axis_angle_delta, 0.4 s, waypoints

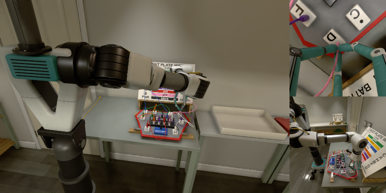R 610 -491 935, 0 0 -100, 96 27 0, 3, tips 0 -7 200, 6 3 200, -7 5 200. Base. Camera -415 -365 1549, 88 12 -46, 14 -99 2

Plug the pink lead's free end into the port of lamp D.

position: -0.3 -0.1 -1.3; rotation: -0.41 0.89 0.22 0.2; gripper: 0.0; thumb: 0.0 0.1 -0.2; index: -0.3 -0.2 -0.1; middle: 0.3 -0.2 -0.1
base: 0.0 0.0 0.0
